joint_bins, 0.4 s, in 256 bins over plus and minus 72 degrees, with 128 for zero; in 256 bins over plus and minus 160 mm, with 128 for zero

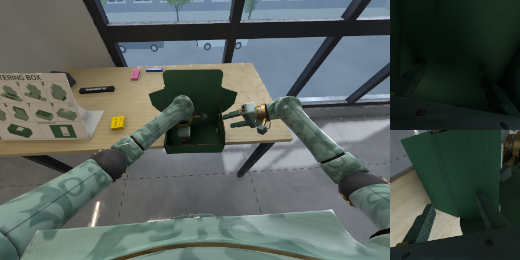R joints 29 39 -26 93 110 -76 -136, 501 -178 890, 23 77 -59, 3 60 80, 66. L joints 49 1 -53 68 72 -117 -5, 489 21 795, 0 1 -100, -100 3 0, 90. Torso joints 341. Base. Camera 134 -4 1366, 57 -3 -82, -6 -100 0

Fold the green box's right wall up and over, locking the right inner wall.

136 123 111 141 88 127 160 164 128 128 128 128 128 128 128 209 128 128 128 128
